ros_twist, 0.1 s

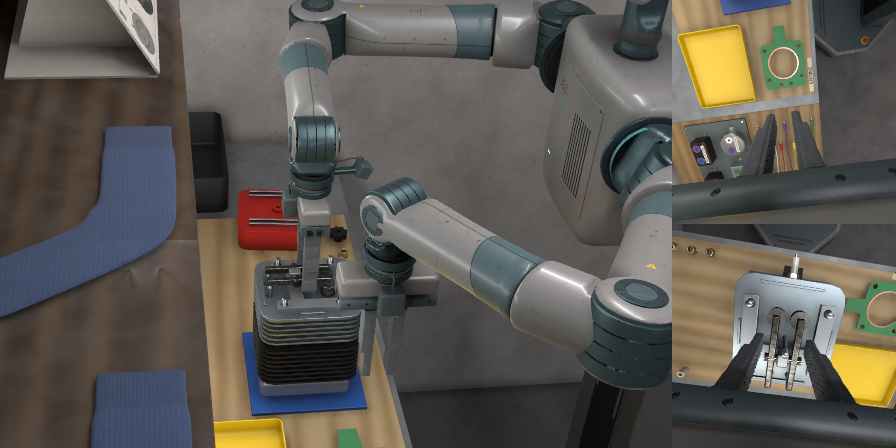R 544 -3 239, 0 0 -100, 1 100 0, 58. L 496 337 340, 0 0 -100, -100 0 0, 22. Base. Camera 796 1455 1394, -16 -80 -58, -99 15 6

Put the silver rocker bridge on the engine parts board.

right_twist: {linear: {x: 0.006, y: 0.005, z: -0.009}, angular: {x: 0.00, y: 0.00, z: 0.00}}
right_gripper: {position: 0.058}
left_twist: {linear: {x: 0.000, y: 0.000, z: 0.000}, angular: {x: 0.00, y: 0.00, z: 0.00}}
left_gripper: {position: 0.022}
cmd_vel: {linear: {x: 0.000, y: 0.000}, angular: {z: 0.00}}
